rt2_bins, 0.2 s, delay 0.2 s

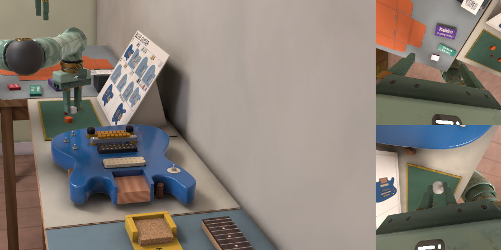R 435 -287 97, 0 1 -100, -95 -31 -1, 25. L 490 320 292, 0 0 -100, 0 -100 0, 110. Base. Camera -8 -1820 627, 46 82 -34, 88 -47 7

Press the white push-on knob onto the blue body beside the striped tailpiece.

0 119 95 128 128 128 128 216 128 128 128 128 128 128 0 128 128 128
